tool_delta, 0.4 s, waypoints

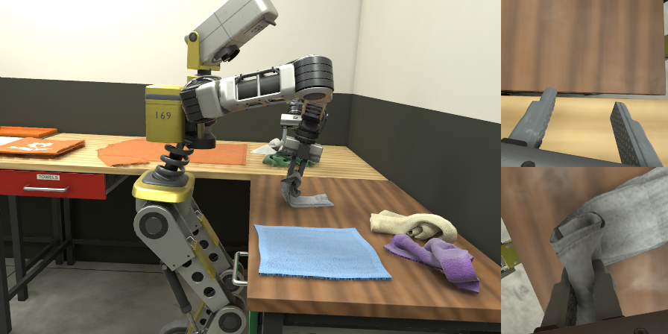R 143 305 1183, -21 98 1, 98 21 -3, 15. L 178 265 1564, -8 88 -46, -98 0 19, 55. Base. Camera 1184, 1 22 97, 100 -5 0

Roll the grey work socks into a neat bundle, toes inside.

R508526497525497489498 L500500500 B500500500
